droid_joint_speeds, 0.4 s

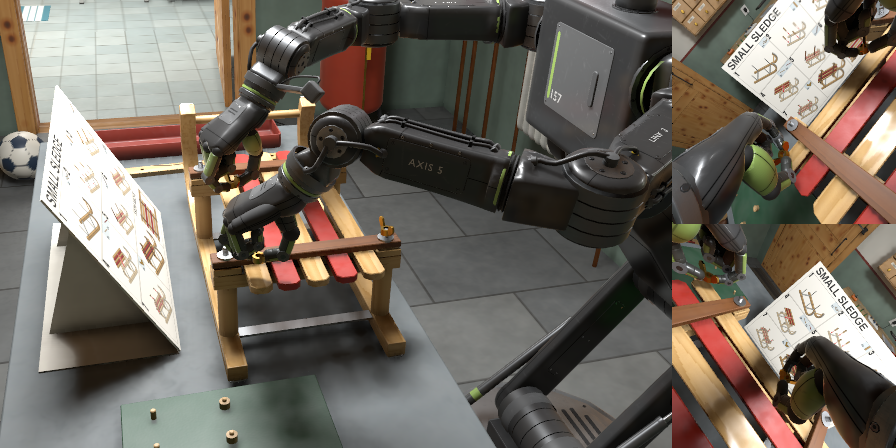R joints 90 14 -87 63 70 -60 30, 656 -19 170, 0 -2 -100, 92 39 -1, 3, tips 18 33 106, 18 59 108, 7 44 66, -10 41 60, -21 40 54. L joints 84 36 -78 72 72 -61 17, 654 187 165, 0 0 -100, -94 34 0, 4, tips 18 -33 107, 19 -58 108, 7 -45 62, -10 -43 56, -22 -42 51. Torso joints 401. Base. Camera 796 1018 703, -25 -83 -49, -96 27 4

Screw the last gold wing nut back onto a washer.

[0.00, 0.20, 0.11, -0.05, 0.11, -0.02, -0.27, 1.00, 0.000, 0.000, 0.000, 0.000, 0.000, 0.000, 0.000, 0.000, 0.000, 0.000, 0.000, 0.000, 0.000, 0.000, 0.000, 0.09, -0.16, 0.03, -0.18, 0.02, -0.08, -0.04, 1.00, 0.000, 0.000, 0.000, 0.000, 0.000, 0.000, 0.000, 0.000, 0.000, 0.000, 0.000, 0.000, 0.000, 0.000, 0.000, 0.000, 0.000, 0.000, 0.000]
